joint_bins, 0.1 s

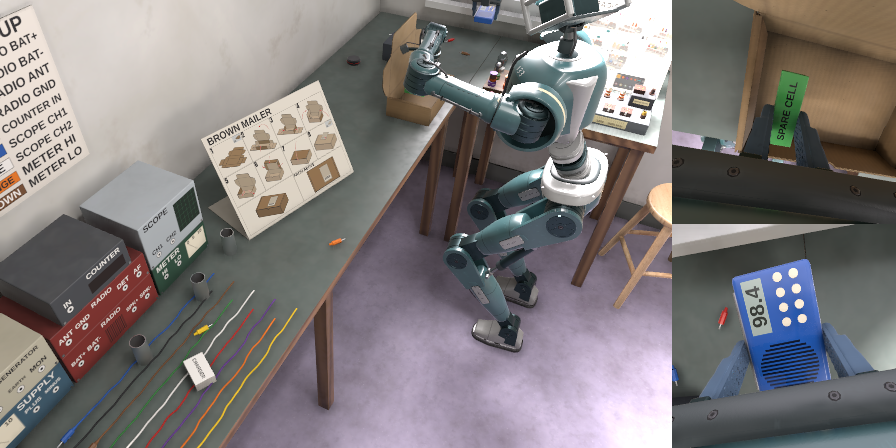R joints 91 82 -74 78 67 -101 76, 410 -645 163, 4 -34 -94, -100 -10 -1, 76. L joints 99 3 -94 84 90 -86 82, 459 -71 106, 17 0 -99, 2 -100 1, 23. Torso joints 277. Base. Camera -88 1557 1083, 34 -64 -69, -88 -47 0

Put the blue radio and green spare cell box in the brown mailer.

128 128 128 128 128 128 128 152 124 126 126 120 125 131 122 0 128 128 128 128
